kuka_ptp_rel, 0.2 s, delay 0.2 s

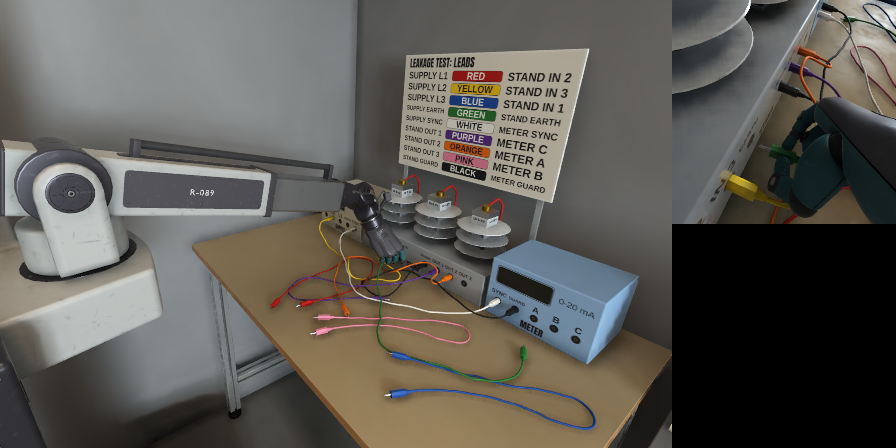R joints 6 76 192 -27 -61 117, 778 -138 34, 45 18 -88, -19 -94 -29, 0, tips 18 36 104, 20 59 104, 7 32 69, -8 28 64, -17 31 56. Torso joints 702. Base. Camera -77 -676 557, 69 62 -38, 67 -74 1

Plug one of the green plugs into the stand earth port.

PTP_REL {A1 -0.01, A2 0.08, A3 4.0, A4 0.02, A5 -0.08, A6 -0.03}
